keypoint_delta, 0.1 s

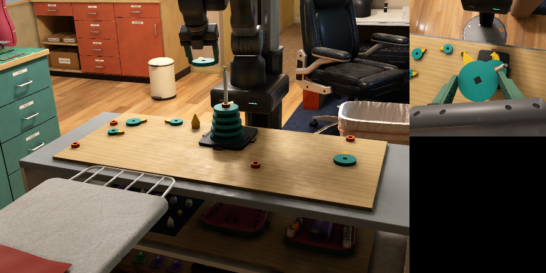R -22 364 1511, 10 88 47, 98 -1 -19, 72. Base. Camera 662, -2 38 92, 100 5 0

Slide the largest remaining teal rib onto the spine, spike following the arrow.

R514489512547499511513499472 B500500500
